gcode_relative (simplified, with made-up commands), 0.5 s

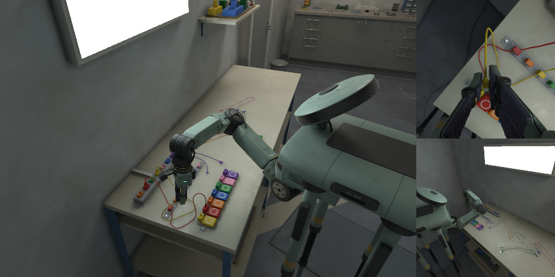R 507 328 998, 1 9 -100, 86 -52 -4, 10. Base. Camera -64 833 1810, 53 -62 -57, -76 -65 -1

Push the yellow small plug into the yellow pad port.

G91 G1 X-5.0 Y-31.9 Z-60.5 A2.6 B-6.7 C-28.7 S9.4
